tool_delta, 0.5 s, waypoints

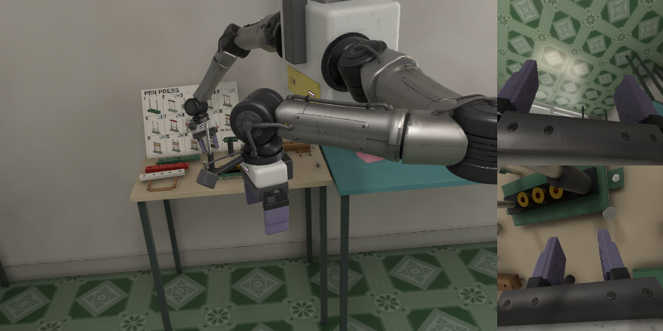R -216 777 1740, 25 87 -42, -96 27 -2, 42. L -5 439 702, 0 100 0, -30 0 95, 94. Base. Camera 1628, -4 45 89, 100 8 0

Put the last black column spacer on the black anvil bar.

R474492498505453541500 L500500500 B500500500
